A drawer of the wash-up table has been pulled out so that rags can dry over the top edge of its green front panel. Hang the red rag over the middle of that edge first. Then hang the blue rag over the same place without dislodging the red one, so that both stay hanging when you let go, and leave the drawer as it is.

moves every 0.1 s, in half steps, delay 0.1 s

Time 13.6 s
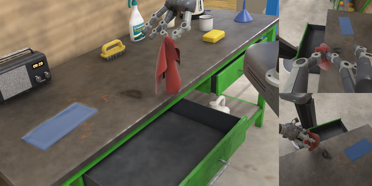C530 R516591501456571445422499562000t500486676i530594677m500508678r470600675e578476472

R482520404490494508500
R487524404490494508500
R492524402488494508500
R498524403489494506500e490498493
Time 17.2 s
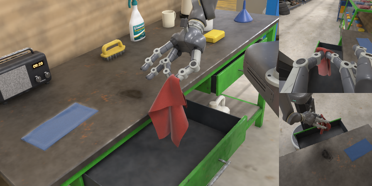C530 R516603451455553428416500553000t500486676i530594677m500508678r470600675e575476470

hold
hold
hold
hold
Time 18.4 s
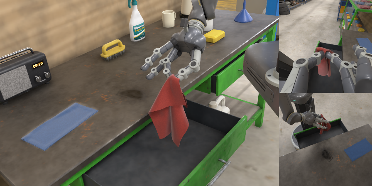C530 R516603451455553428416500553000t500486676i530594677m500508678r470600675e575476470

hold
hold
hold
hold
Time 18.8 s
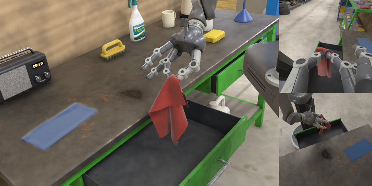C530 R516603451455553428416500553000t500486676i530594677m500508678r470600675e575476470

hold
hold
hold
hold
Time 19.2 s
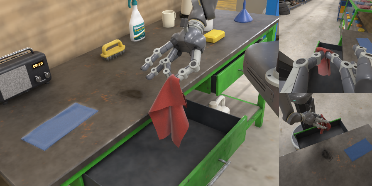C530 R516603451455553428416500553000t500486676i530594677m500508678r470600675e575476470

hold
R506522496500498500500
R512548492500496500500
R518570490500496500500e475546539
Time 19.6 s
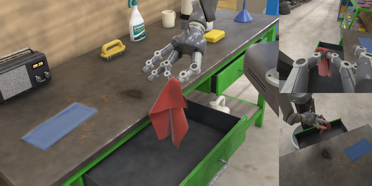C530 R517608450456553428415500552000t500486676i530594677m500508678r470600675e573480474

R522582490500496500500e470558546
R524590487500494500500
R526592486503494499500
R528588482503494499500
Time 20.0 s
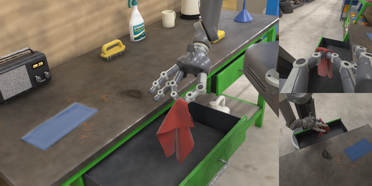C530 R522628447459553426412500548000t500486676i530594677m500508678r470600675e567495485

R532580477502494501500
R539564467503494503500
R547548460505496504500e501536522
R552532453505496504500e507526519
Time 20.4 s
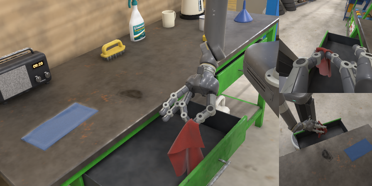C530 R531643440461552424411497545000t500486676i530594677m500508678r470600675e567508494

R553522452506494507500
R552514453507492510500
R551512455506490511500
R548512458508490512500
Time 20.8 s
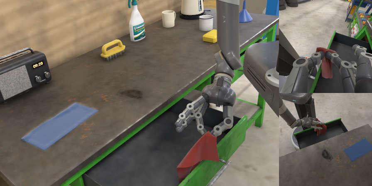C530 R542647429461553424409489539000t500486676i530594677m500508678r470600675e572513499

R544514461509490515500
R540518465509488515500e529534522
R533524471509488515500e523538522
R529532476508490512500
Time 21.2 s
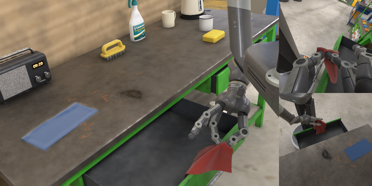C530 R551651421461553425408475530000t500486676i530594677m500508678r470600675e580521505

R525536479508490512500
R521538483508490512500
R517540486508490512500
R514540489506492511500
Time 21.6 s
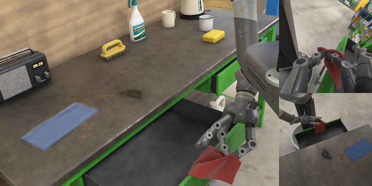C530 R556660417461553425409464522000t500486676i530594677m500508679r470600675e586533510

R510534493505494509500
R505520498505496504500e501520503
hold
hold
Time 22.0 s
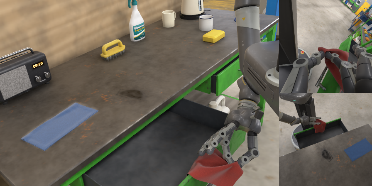C530 R557665416461553425410460518000t500486676i530594677m500508679r470600675e588539511

R500500500
hold
hold
hold
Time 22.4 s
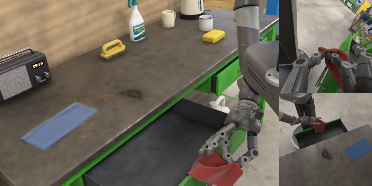C530 R557665416461553425410460518000t500486676i530594677m500508679r470600675e588539511

hold
hold
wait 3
Rt500521490i500502499m500468482r500501499
Rt500511494i500511495m500482489r500508495
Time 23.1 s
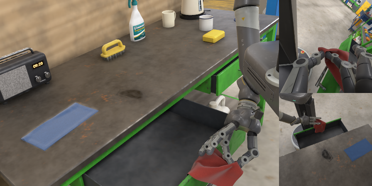C530 R557665416461553425410460518000t500486676i530594676m500508679r470600675e588539511

Rt500495498i500523486m500504497r500514491
Rt500487500i500522486m500517499r500516489
Rt500485501i500518487m500519501r500515489
Ri500511492r500513490
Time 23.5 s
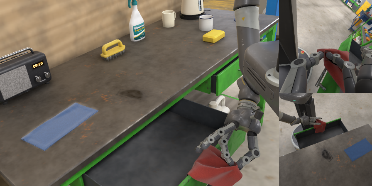C530 R557665416461553425410460518020t500477675i530618662m500520677r470616664e588539511

Rt500495501i500507494m500506501
Rm500501500
hold
hold
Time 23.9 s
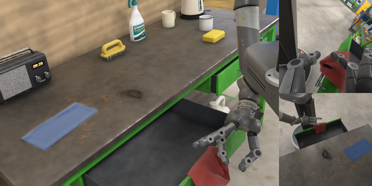C530 R557665416461553425410460518031t500472676i530620661m500526678r470625657e588539511

Ri500503497
Ri500503497
R500498500t500498500i500503497m500502500
R500482504497502497500t500489500i500503497m500511500
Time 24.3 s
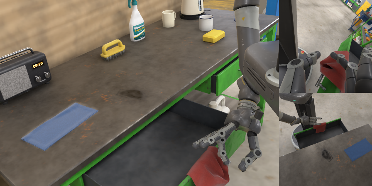C530 R557665416461553425410460518031t500472676i530618663m500526678r470625657e588539511

R499460513494506493500i500503497
R497440521494508489500i500503497m500508500
R493428525491510485500
R476424533490514484500i500505496e465402460
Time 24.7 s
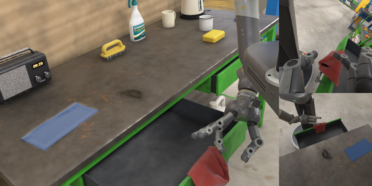C530 R556653421461553425408469525051t500462676i530615665m500536678r470625657e585523507

R459424543488516483500i500506495
R445428552489518482500
R441432557489520482500i500505496
R437440555487524485500i500505496
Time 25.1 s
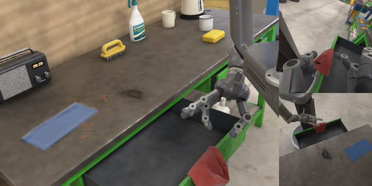C530 R545636432458554427410485540052t500461676i530619662m500537678r470625657e578501495

R436448550487530490500i500505496
R435456541489534495500i500503497e506470478
R440464530488534501500e509484491
R443472520488534503500
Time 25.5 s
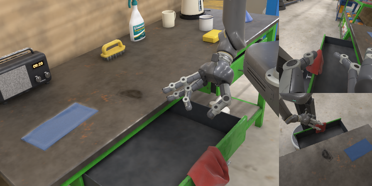C530 R531626441445550434421494561052t500461676i530624658m500537678r470625657e578493489

R442476515489536506500i500501499
R442478511490536507500
R443480509492536507500
R441482508492536507500
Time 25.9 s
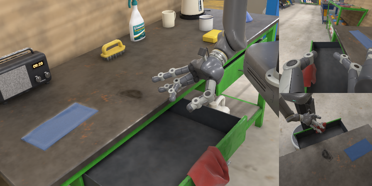C530 R518621444427543447440497580052t500461676i530624657m500537678r470625657e580493490

R439482509492536507500
R436482510495538506500
R433486511496538505500
R428490513497536501500
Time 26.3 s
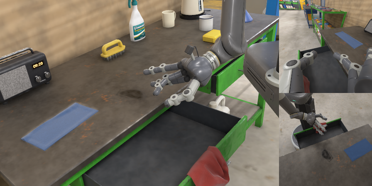C530 R503617447413538467464499593052t500461676i530624657m500537678r470625657e577495491

R424492516500536496500
R424494518501534487500
R424498518504532482500
R424502522503530479500
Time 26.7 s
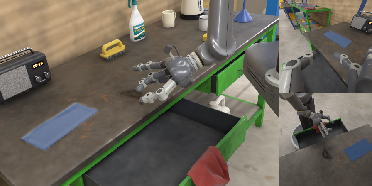C530 R486616452411545489488501599053t500461676i530624657m500537678r470625657e565490480

R424504522502530477500
R425504525501528474500
R425504525499526473500
R441504519499522478500
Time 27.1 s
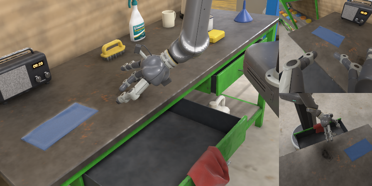C530 R469618458420560506509502600053t500461676i530624657m500537678r470625657e556483464

R461504513500516485500e466484434
R472504509501512489500e460486420
R472500509500510491500e460488409
R472502509500510491500e464492411
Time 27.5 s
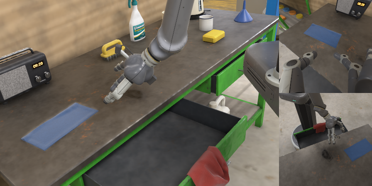C530 R462619460427567513519502598053t500461676i530624657m500537678r470625657e549480449

R470502513500512491500e466498416
R461502517499514488500e462506415
R452504518499516488500e459516416
R447506520498518490500e462524425
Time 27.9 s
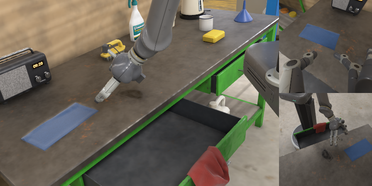C530 R452620464435573519530502595053t500461676i530624657m500537678r470625657e541482432

R435508527499524488500e456536434
R421512534497530488500e450550446
R416524534495530487500e449560477
R424538536494526484500e451568515
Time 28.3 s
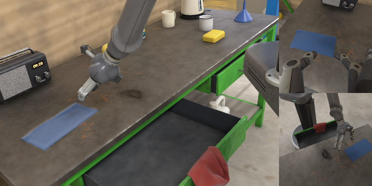C530 R437623471445579527547502588053t500461676i530624657m500537678r470625657e531492423

R439550533490522482500e459570547
R455556530490516482500e467572568
R469554521491512485500e477564569
R478542519493508490500e486554560
